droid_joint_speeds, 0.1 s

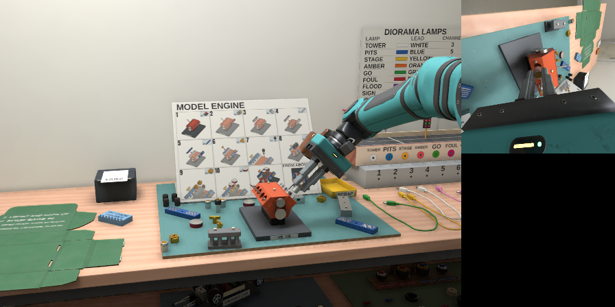R joints -12 6 102 45 83 -18, 640 278 125, -23 66 -71, -24 67 70, 15. Camera -433 289 473, 96 15 -24, 15 -99 -1

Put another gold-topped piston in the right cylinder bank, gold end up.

[0.00, 0.00, 0.00, 0.00, 0.00, 0.00, 0.93]
